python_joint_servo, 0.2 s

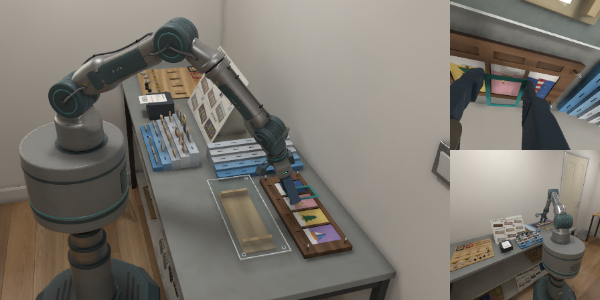R joints 22 52 84 33 32 -54, 704 -198 62, 35 17 -92, -12 98 13, 71. Torso joints 195. Base. Camera 308 -1440 974, 13 84 -52, 99 -13 3
arm.servo_j([0.387, 0.911, 1.473, 0.575, 0.554, -0.951])
arm.gripper.move(0.071)
torso.move(0.195)
base.move(0.000, 0.000, 0.000)

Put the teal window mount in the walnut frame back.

arm.servo_j([0.386, 0.942, 1.460, 0.591, 0.543, -0.977])
arm.gripper.move(0.069)
